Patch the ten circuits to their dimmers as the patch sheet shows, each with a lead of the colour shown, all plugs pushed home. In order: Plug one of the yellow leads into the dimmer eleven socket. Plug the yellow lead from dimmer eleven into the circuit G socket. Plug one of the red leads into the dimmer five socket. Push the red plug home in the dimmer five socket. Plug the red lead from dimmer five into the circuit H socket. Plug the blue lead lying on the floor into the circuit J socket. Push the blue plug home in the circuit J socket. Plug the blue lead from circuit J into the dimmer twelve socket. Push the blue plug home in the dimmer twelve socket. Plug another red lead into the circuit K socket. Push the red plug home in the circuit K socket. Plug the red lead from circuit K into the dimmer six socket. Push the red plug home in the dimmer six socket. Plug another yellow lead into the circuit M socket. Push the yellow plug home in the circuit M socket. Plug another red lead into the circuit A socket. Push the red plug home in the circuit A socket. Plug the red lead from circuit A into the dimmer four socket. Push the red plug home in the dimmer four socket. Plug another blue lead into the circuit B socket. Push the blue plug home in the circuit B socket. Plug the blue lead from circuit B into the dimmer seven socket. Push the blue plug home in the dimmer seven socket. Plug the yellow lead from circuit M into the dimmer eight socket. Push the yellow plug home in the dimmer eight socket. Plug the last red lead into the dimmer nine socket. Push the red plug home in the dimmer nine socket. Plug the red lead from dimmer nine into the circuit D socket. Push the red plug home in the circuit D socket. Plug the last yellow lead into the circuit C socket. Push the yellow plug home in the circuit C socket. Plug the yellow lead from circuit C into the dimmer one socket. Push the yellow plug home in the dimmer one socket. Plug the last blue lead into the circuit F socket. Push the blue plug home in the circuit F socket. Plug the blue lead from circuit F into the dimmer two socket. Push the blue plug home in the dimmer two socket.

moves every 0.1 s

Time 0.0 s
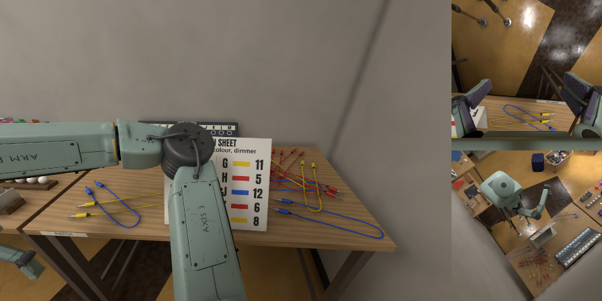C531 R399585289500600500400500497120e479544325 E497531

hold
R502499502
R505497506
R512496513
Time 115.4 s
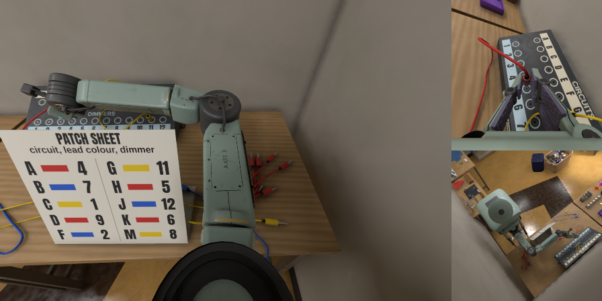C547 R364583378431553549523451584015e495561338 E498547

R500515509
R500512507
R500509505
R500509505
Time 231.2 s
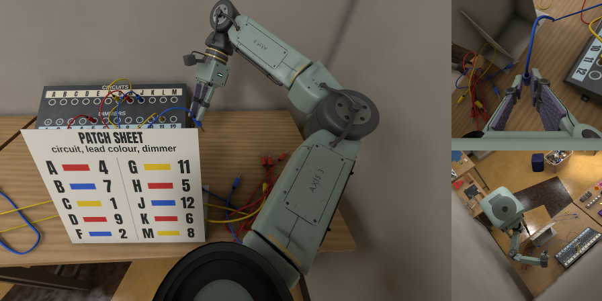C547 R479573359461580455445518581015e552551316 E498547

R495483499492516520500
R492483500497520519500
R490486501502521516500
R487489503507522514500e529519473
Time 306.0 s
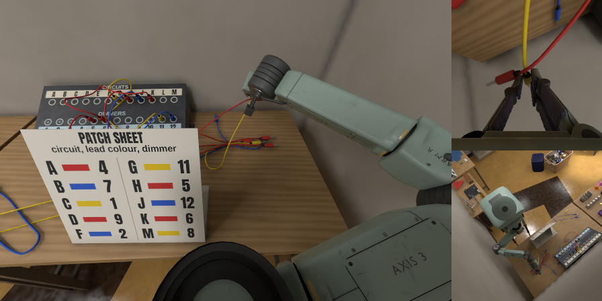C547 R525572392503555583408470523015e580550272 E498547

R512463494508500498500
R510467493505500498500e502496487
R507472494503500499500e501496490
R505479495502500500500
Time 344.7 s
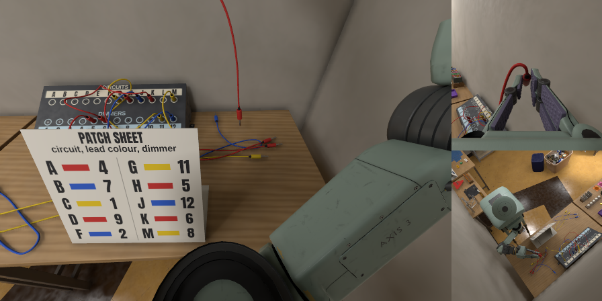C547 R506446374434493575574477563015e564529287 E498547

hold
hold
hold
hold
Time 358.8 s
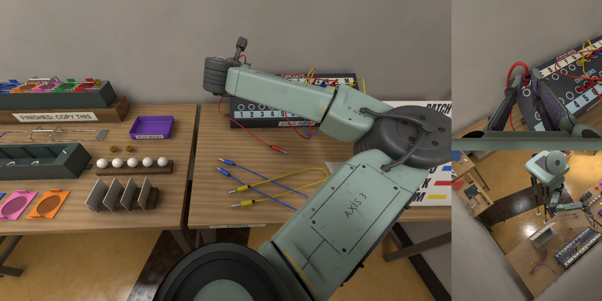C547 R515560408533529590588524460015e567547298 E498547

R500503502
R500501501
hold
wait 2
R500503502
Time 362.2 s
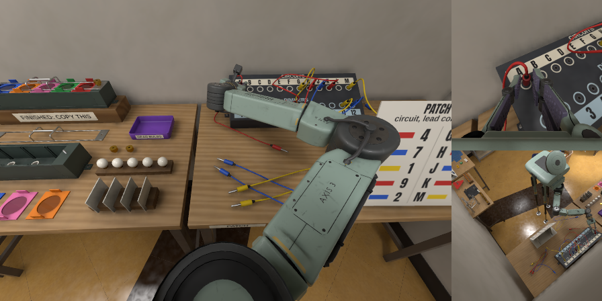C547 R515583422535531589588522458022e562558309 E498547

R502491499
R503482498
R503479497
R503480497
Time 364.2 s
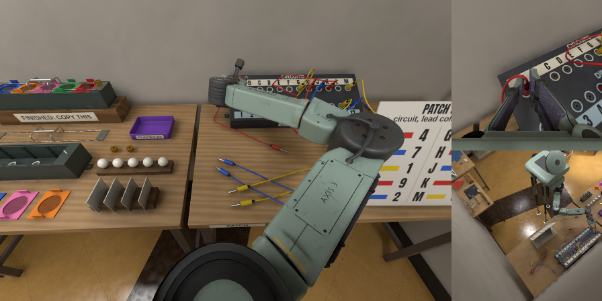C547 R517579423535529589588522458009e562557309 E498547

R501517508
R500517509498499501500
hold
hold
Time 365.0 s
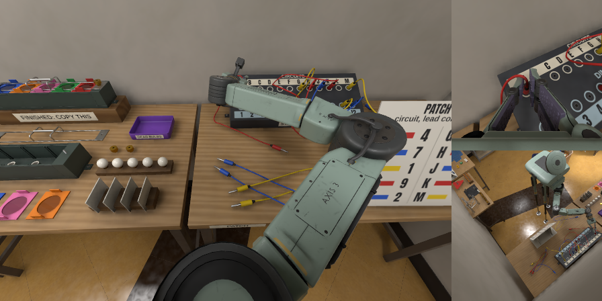C547 R517578423535530589588522458010e563556308 E498547

R501500500
hold
hold
hold
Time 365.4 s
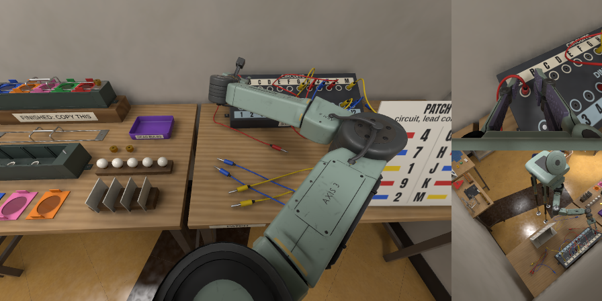C547 R517578422535531588588522458028e563556307 E498547

hold
R499499500
R498498496
R496496490500500499500
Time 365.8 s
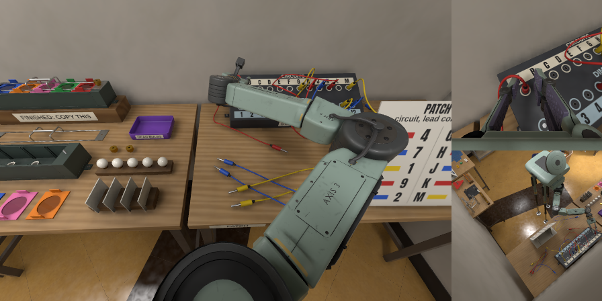C547 R517578421535531588588522458028e563556307 E498547

R495491479500500498500
R494485470499499497500e506482486
R495478462496497494500
R499475458492495491500
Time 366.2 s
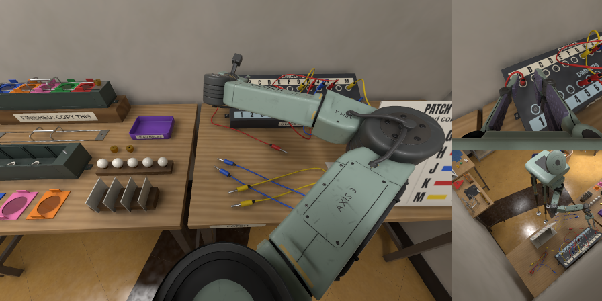C547 R514571407534533588591513460029e566549301 E498547

R503477464488491488500e514485471
R504481473485487486500e515494473
R505484477483484486500e515501476
R505484479484482487500e514501476
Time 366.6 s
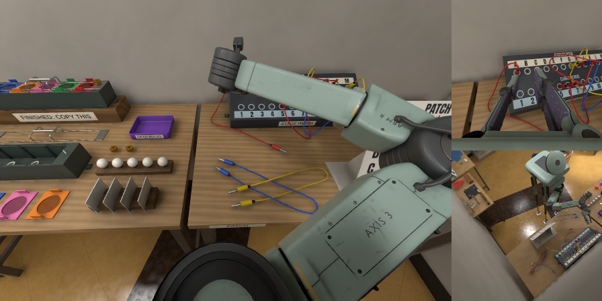C547 R516562395524546586597488480029e572544289 E498547

R506485479485480489500e513498473
R509484476486479491500
R513483471487478495500
R518486467487477497500
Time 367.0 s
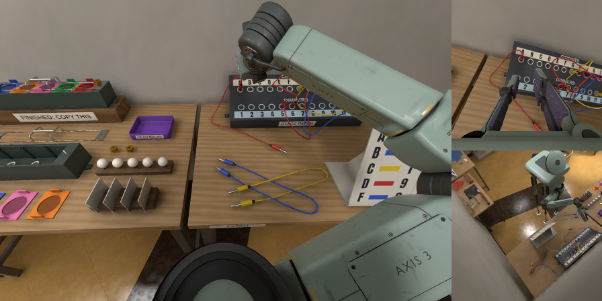C547 R520555383503562579596476515029e578545275 E498547

R523501470486480498500
R527517476484484497500
R523526486481488492500
R517528493479491486500
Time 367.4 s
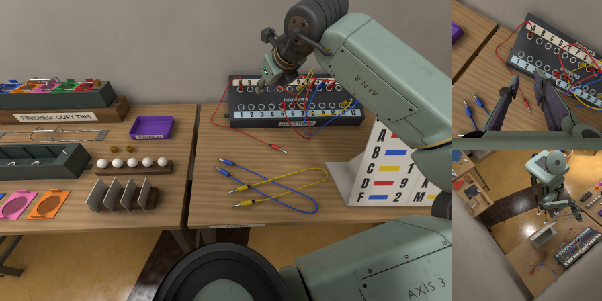C547 R530562374493580560587476543029e581550268 E498547

R512527496479492483500
R511526497479493483500
R511526498479493484500
R510528498479492485500
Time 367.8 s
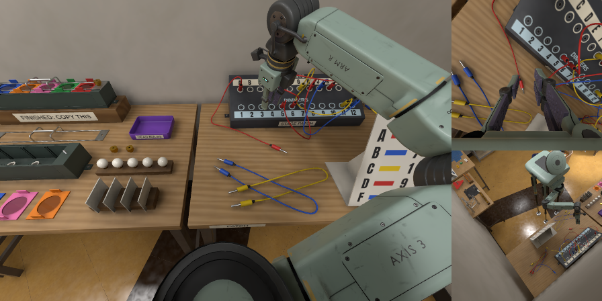C547 R535573373509594532574473561029e576542278 E498547

R509531498479492486500
R508534498479493486500
R508538499481494487500
R507539499483495488500
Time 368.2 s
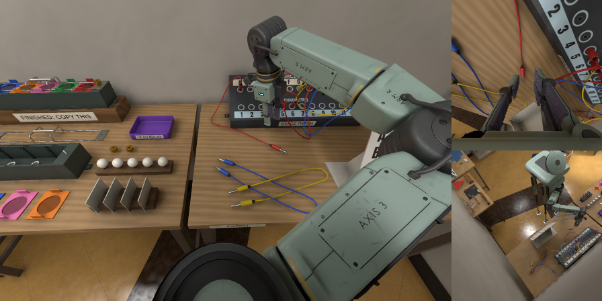C547 R538587372523597507564480574029e569540290 E498547

R505533499487497489500
R502524500492498490500
R501517500495499492500e490498512
R501510500497499495500
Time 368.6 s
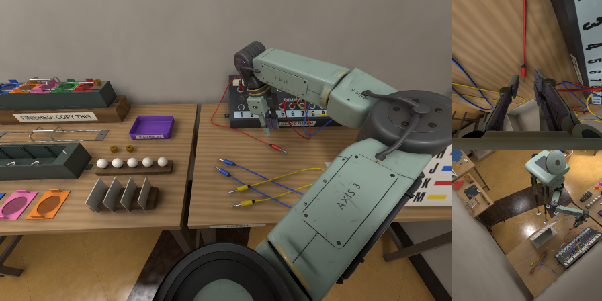C547 R539599371538592492558483580029e564541299 E498547

R500505499498499497500
hold
R500501500
hold
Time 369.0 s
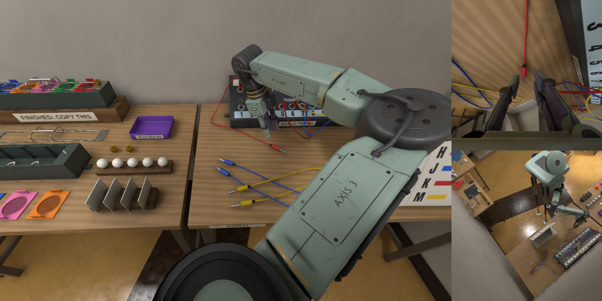C547 R539600371540591492557483580029e563541300 E498547

hold
hold
R502504499499501496500
R504508497499503492500
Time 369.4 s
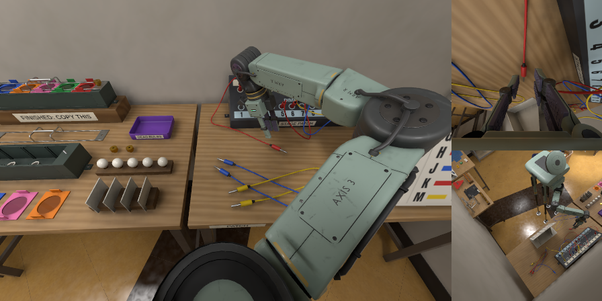C547 R540601371543590490557481580029e562541300 E498547

R504510497499504488500
R505511497498505486500
R505512497498505485500
R505514497499505486500
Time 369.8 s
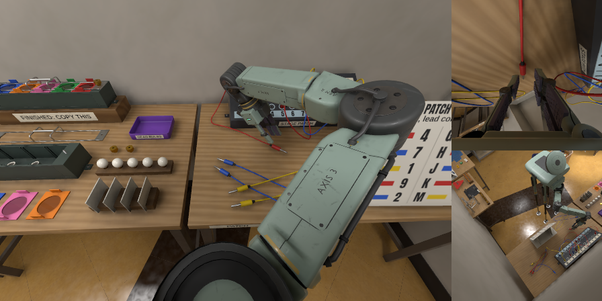C547 R542606370558580485558473577029e557541306 E498547

R505519496499503491500
R504523497499501496500
R503519497
R502512498
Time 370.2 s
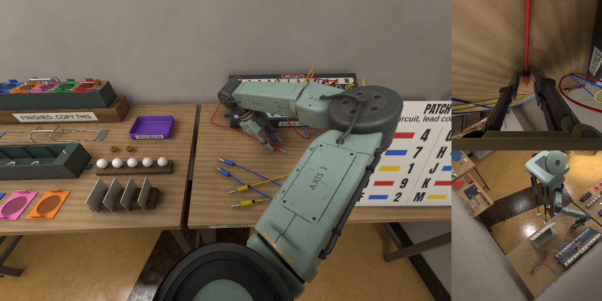C547 R544614368565574482558468575029e556544309 E498547

R501506499
hold
hold
R501504501500500501472
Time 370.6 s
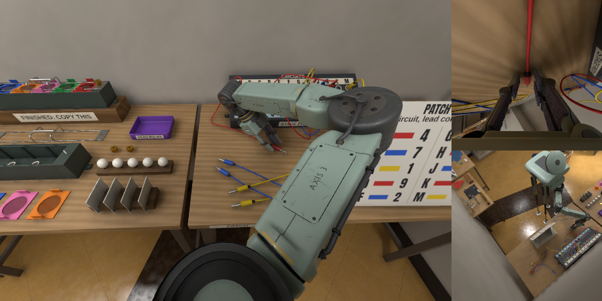C547 R544615368564574482558469575028e556545310 E498547

hold
hold
R501503501501500500500
hold
hold
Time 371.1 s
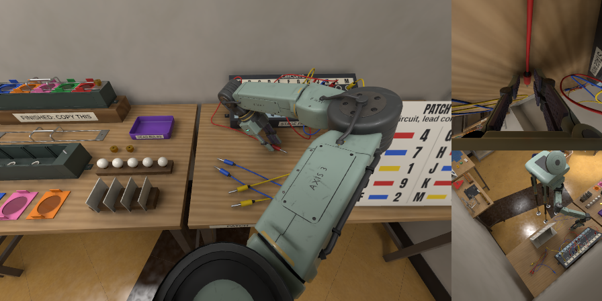C547 R544615368564574482558469575024e556545310 E498547

hold
R501502500
hold
hold
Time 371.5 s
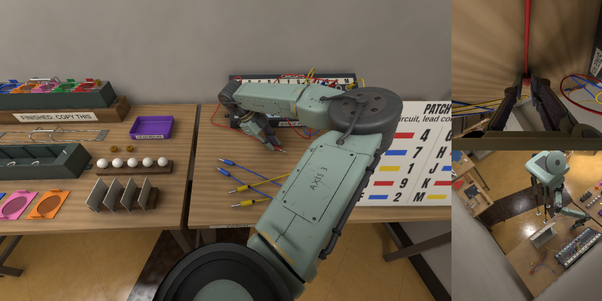C547 R544615368564574482558468575015e556545309 E498547

hold
hold
R500499500501500502500
R500495500503501505500
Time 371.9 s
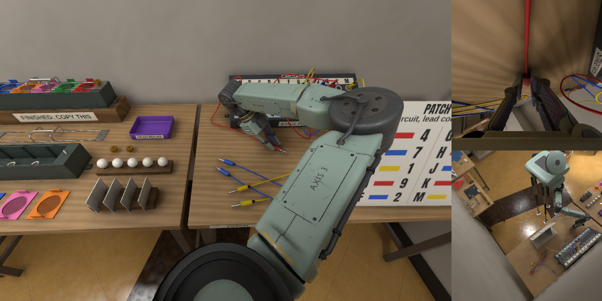C547 R544615368564575483558468575015e557545309 E498547

R500488500505503509500
R499482499508504512500
R499475495513507514500
R498471491518510513500
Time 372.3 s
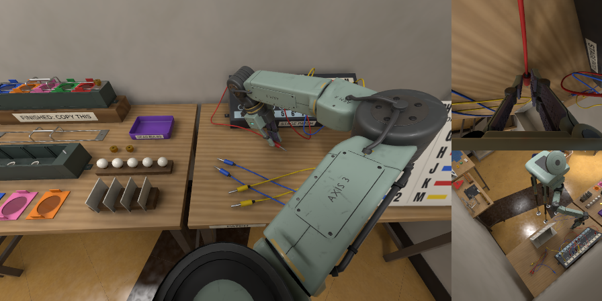C547 R544608367550586490568469567015e563541299 E498547

R497475485521514507500
R497485480521518500500e517498470
R498494482521520500500e518511477
R499499487520520502500e516511480
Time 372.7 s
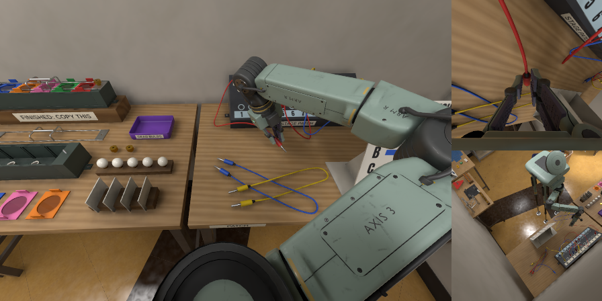C547 R542600360545589508582455535015e572540285 E498547

R499500491520520504500e511505482
R499500494519520504500
R499499497519520505500
R500497499519520505500
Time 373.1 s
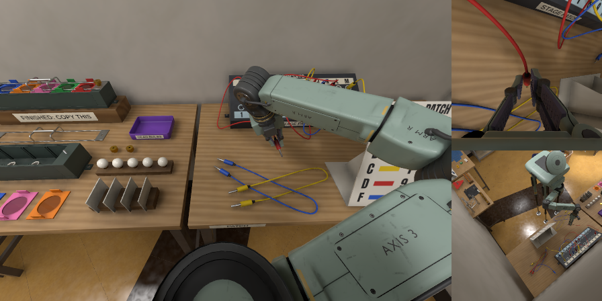C547 R542600357544587521590456495015e576542278 E498547

R500495500519521505500
R501494502519520505500
R501493504519520504500
R501491505519520503500
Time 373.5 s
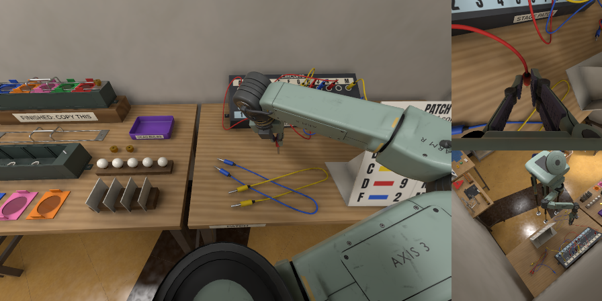C547 R542597358547582532584469456015e577542274 E498547

R501488508520520502500
R502486510520519501500
R503483512522518499500
R503480515523516496500
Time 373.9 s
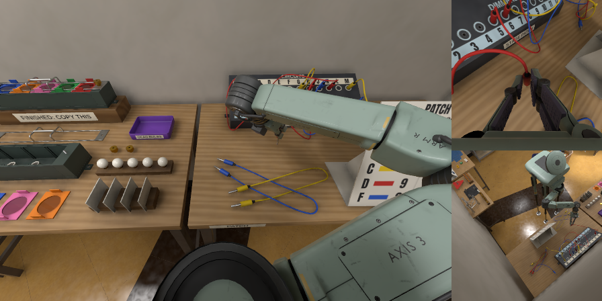C547 R543592361555573540570486430015e575540276 E498547

R503475519524512494500
R504473523525507492500
R504473525526501492500e497499505
R503473526526495493500e507516501
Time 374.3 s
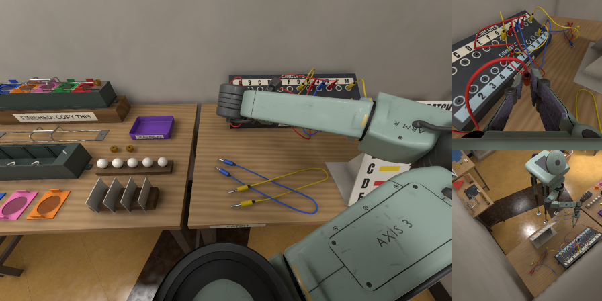C547 R545581370568550554558509419015e572538281 E498547

R503474527524492497500e512522495
R504477528521491500500
R503484529514492502500
R503492527508493504500
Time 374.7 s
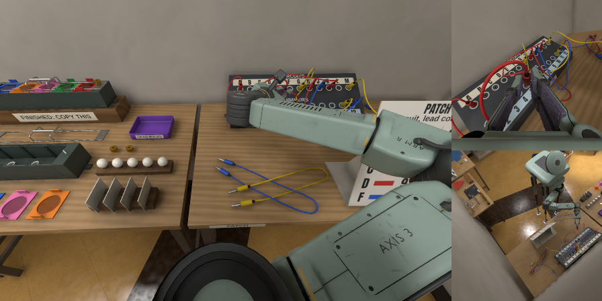C547 R546570384562525575567533434015e576545279 E498547

R501501520502495504500
R501506512499498503500
R500506506
R500504502499499501500
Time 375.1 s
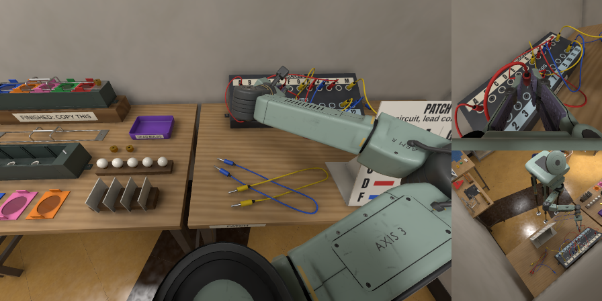C547 R547571390557526577568537437015e577548281 E498547

R500502501
hold
hold
hold
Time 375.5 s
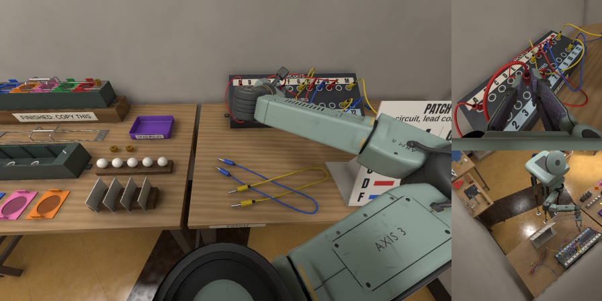C547 R547572391557527578568537437015e577549281 E498547

R501503501
R501507504501500500500
R500512508502500501500
R500516510e499507508
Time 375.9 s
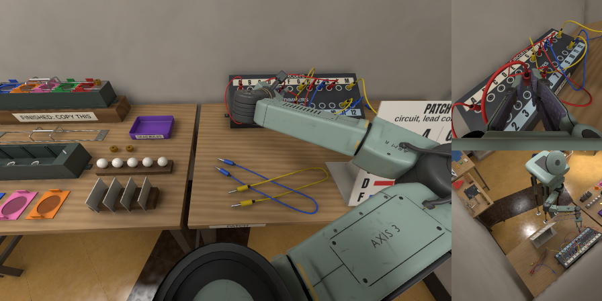C547 R547575393557526578568539438015e577551282 E498547

R500520512
R500521513501500500500
R500520512
R499520511
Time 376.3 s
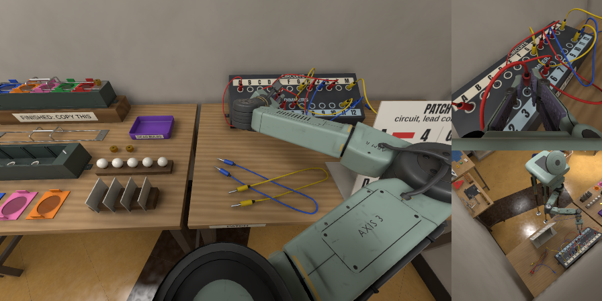C547 R547583398557526578568539438015e576556287 E498547

R499516509
R499512507
R500509505
R500509505e499501503
